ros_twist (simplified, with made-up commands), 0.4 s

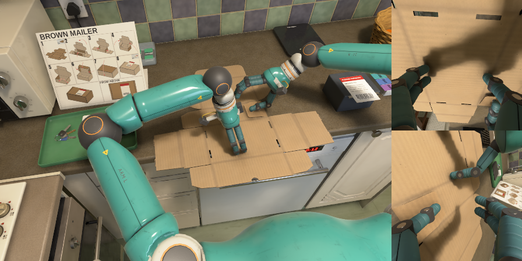R 563 -34 998, -2 77 -64, 24 62 74, 62, tips 0 -38 145, 12 41 147, -12 41 147. L 454 25 966, -2 -26 -97, 100 1 -3, 96, tips 0 57 146, 12 -57 146, -12 -56 147. Base. Camera -15 184 1617, 62 -5 -79, -14 -99 -5

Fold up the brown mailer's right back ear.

right_twist: {linear: {x: -0.010, y: -0.099, z: 0.084}, angular: {x: 0.21, y: -0.10, z: 0.07}}
right_gripper: {position: 0.067}
right_thumb: {thumb_x: 0.000, thumb_y: -0.007, thumb_z: 0.002}
right_index: {index_x: 0.000, index_y: 0.000, index_z: 0.000}
right_middle: {middle_x: 0.000, middle_y: 0.000, middle_z: 0.000}
left_twist: {linear: {x: 0.000, y: 0.000, z: 0.000}, angular: {x: 0.00, y: 0.00, z: 0.00}}
left_gripper: {position: 0.081}
left_thumb: {thumb_x: 0.000, thumb_y: 0.000, thumb_z: 0.000}
left_index: {index_x: 0.000, index_y: 0.000, index_z: 0.000}
left_middle: {middle_x: 0.000, middle_y: 0.000, middle_z: 0.000}
cmd_vel: {linear: {x: 0.000, y: 0.000}, angular: {z: 0.000}}
